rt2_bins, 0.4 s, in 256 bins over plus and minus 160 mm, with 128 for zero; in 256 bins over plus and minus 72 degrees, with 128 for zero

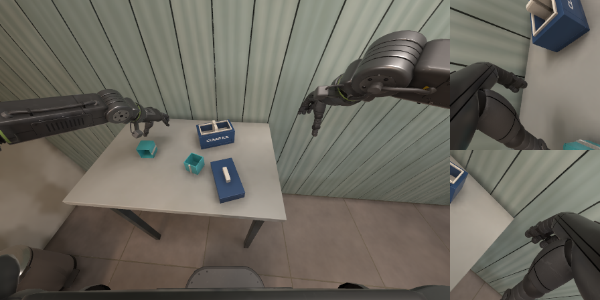R 481 -239 264, 0 0 -100, 100 0 0, 81, tips 13 -10 103, 18 89 104, 3 90 105, -11 90 102, -24 88 86. L 605 271 138, 27 28 -92, -73 69 -1, 81, tips 13 10 103, 20 -86 105, 5 -89 105, -8 -33 55, -17 -33 50. Base. Camera 133 -1 526, 67 0 -74, -1 -100 0

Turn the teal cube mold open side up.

0 128 128 128 128 128 128 0 128 128 128 128 128 128 128 128 128 128 128 128 128 128 128 98 163 118 145 106 77 0 128 128 128 128 128 128 128 128 128 128 128 128 128 128 128 128 128 128
